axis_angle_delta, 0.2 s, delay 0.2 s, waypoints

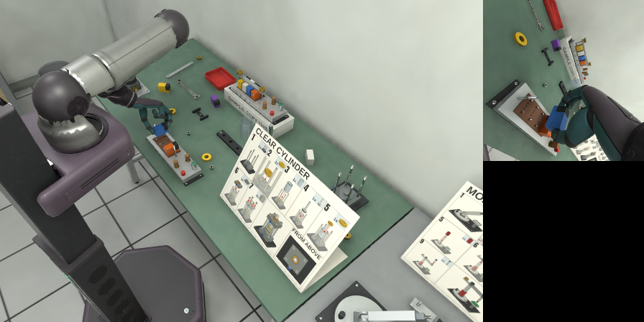R 388 130 115, -11 -53 -84, 97 -23 2, 45, tips 16 13 124, 24 73 126, 6 73 126, -10 42 56, -22 42 50. Base. Camera -189 -688 1009, 52 40 -75, 61 -79 0

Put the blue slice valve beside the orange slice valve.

position: -0.5 -2.3 -4.5; rotation: -0.09 0.26 -0.96 1.2; gripper: 3.0; thumb: 0.1 2.3 -0.4; index: -0.1 -1.1 -0.2; middle: -0.1 -1.2 -0.3; ring: 0.0 -0.1 0.1; little: 0.1 -0.1 0.0
